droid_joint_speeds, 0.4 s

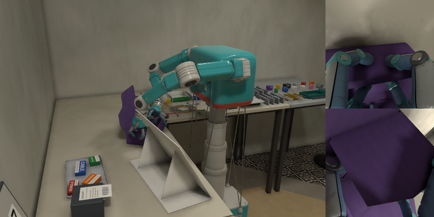R joints 53 47 -89 114 -4 -33 73, 422 -52 861, 52 66 -55, 33 43 84, 63, tips 0 -37 120, 95 0 110, 0 40 123, -89 0 114. L joints 91 34 -113 76 114 -39 -118, 538 118 875, 10 -24 -97, 97 24 4, 18, tips 0 20 118, 22 0 119, 0 -12 114, -11 0 115. Torso joints 495. Base. Camera 837 1508 1538, -28 -90 -34, -95 31 -1

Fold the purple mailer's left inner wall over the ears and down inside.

[0.01, -0.01, 0.00, -0.02, 0.01, 0.01, 0.00, 0.34, 0.000, 0.000, 0.000, 0.000, 0.000, 0.000, 0.000, 0.000, 0.000, 0.000, 0.000, 0.000, 0.10, -0.17, -0.25, 0.00, -0.27, 0.10, 0.41, 1.00, 0.000, -0.014, -0.004, -0.012, -0.003, -0.005, 0.000, 0.008, 0.003, 0.011, 0.000, 0.004, 0.000, 0.000, 0.000, 0.000]
